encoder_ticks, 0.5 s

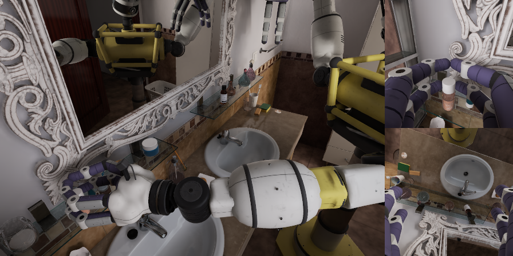R joints 11 147 25 101 -25 104 149, 378 -430 352, 0 0 -100, 52 85 0, 202, tips 29 -117 235, 29 116 235, -29 116 235, -29 -116 235. L joints 102 8 -129 30 -129 -11 -14, 1283 147 124, 89 -44 -8, -45 -89 0, 0, tips 30 14 230, 29 -9 228, -29 -25 234, -29 26 234. Torso joints 623. Camera 1057 637 583, -19 -82 -54, -97 25 -4
2170,3717,2332,3192,1764,3230,3742,202,29,-117,235,29,116,235,-29,116,235,-29,-116,235,3204,2138,580,2392,578,1922,1893,0,30,14,230,29,-9,228,-29,-25,234,-29,26,234,623

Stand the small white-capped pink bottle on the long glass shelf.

2171,3716,2331,3193,1763,3230,3742,202,29,-117,235,29,116,235,-29,116,235,-29,-116,235,3206,2281,858,2673,472,2125,1753,0,30,14,229,29,-8,227,-29,-6,227,-29,6,226,624
